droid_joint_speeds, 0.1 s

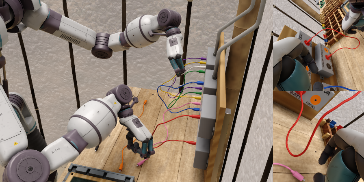R joints 42 39 -59 113 9 -113 88, 568 -229 70, -9 -19 -98, 73 -68 7, 11, tips 24 36 133, 26 80 135, 9 54 93. L joints 56 22 -31 91 71 -83 -56, 745 38 301, 31 -11 -94, 3 99 -11, 12, tips 24 -36 133, 26 -81 135, 9 -54 93. Torso joints 568. Base. Camera 571 -1038 872, -1 85 -52, 100 2 0

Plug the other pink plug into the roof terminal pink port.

[0.00, 0.00, 0.00, 0.00, 0.00, 0.00, 0.00, 0.91, 0.000, 0.000, 0.000, 0.000, 0.000, 0.000, 0.000, 0.000, 0.000, 0.00, 0.00, 0.00, 0.00, 0.00, 0.00, 0.00, 0.90, 0.000, 0.000, 0.000, 0.000, 0.000, 0.000, 0.000, 0.000, 0.000, 0.000, 0.000, 0.000, 0.00]
